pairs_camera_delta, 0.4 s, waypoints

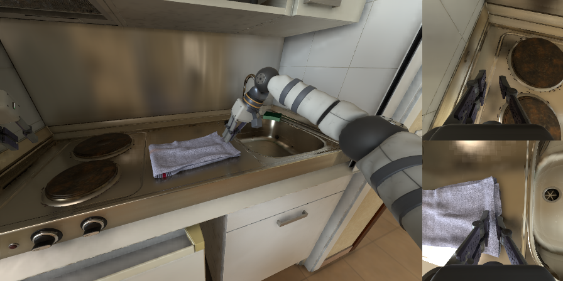R 70 -17 576, -39 69 61, 89 10 45, 12. L -516 -5 409, -34 52 79, 82 -25 51, 26. Camera 1197, 0 -89 -45

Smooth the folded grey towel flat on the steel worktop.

R: position x=-2 y=+16 z=+16 rotation rx=+0.4 ry=+0.2 rz=+0.0 | L: position x=+0 y=+1 z=+0 rotation rx=-0.1 ry=+0.0 rz=+0.0
